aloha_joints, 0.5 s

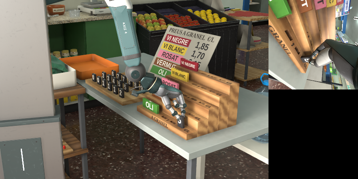R joints 103 62 107 -42 -44, -85 -573 847, -49 -28 -83, 35 -93 10, 0, tips 16 37 124, 16 58 125, 7 44 64. Torso joints 746. Base. Camera -1323 -152 1398, 93 -18 -33, -20 -98 -1
[1.797, 1.079, 1.860, -0.727, -0.766, 0.00, 0.016, 0.037, 0.124, 0.016, 0.058, 0.125, 0.007, 0.044, 0.064, 0.746, 0.000, 0.000, 0.000]

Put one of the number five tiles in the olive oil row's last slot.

[1.803, 1.107, 1.840, -0.746, -0.773, 0.00, 0.016, 0.043, 0.122, 0.017, 0.052, 0.123, 0.006, 0.044, 0.063, 0.746, 0.000, 0.000, 0.000]
